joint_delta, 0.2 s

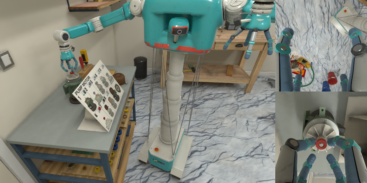R joints 20 68 -16 76 70 -89 -65, 413 -597 1064, 1 0 -100, 44 90 1, 37, tips 0 -25 123, 25 0 123, 0 25 123, -25 0 123. L joints 55 80 -26 124 -75 110 -31, 341 344 1304, 0 0 -100, 0 -100 0, 126, tips 0 73 123, 73 0 123, 0 -73 123, -73 0 123. Torso joints 671. Base. Camera 1059 257 1528, -73 -40 -56, -46 89 -3

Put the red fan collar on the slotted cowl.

R499498500499498503501501i500500500m500500500r499500500 B500500500
